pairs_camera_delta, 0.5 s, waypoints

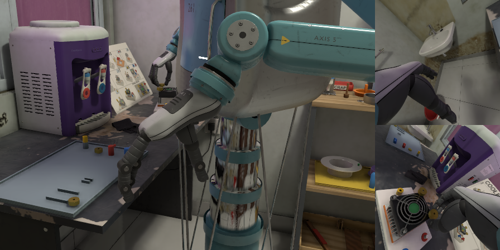R -111 -181 1598, -2 95 30, -89 13 -45, 26, tips 15 26 124, 23 67 125, 6 67 125. L -31 81 533, -2 95 31, 90 -12 41, 96, tips 15 12 123, 21 -106 124, 4 -106 125. Base. Camera 1163, 2 -95 -31

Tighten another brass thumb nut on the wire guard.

R: position x=-1 y=+0 z=-1 rotation rx=+0.0 ry=+3.2 rz=+1.0 grip=-8 thumb thumb_x=+0 thumb_y=+2 thumb_z=+0 index index_x=+0 index_y=-6 index_z=+0 middle middle_x=+0 middle_y=-4 middle_z=+0 | L: position x=+0 y=+0 z=+0 | base forward=+0 left=+0 turn_left=+0.0
